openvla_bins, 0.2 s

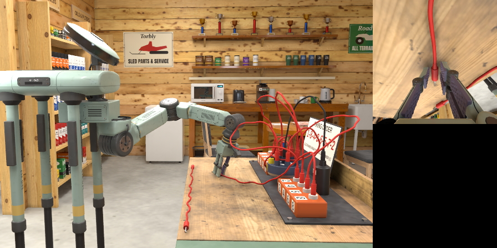R 154 215 1619, -22 91 34, -83 0 -56, 24. Base. Camera 432, 0 -99 -12

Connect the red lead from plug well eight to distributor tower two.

128 128 128 128 128 128 0 128 128 128
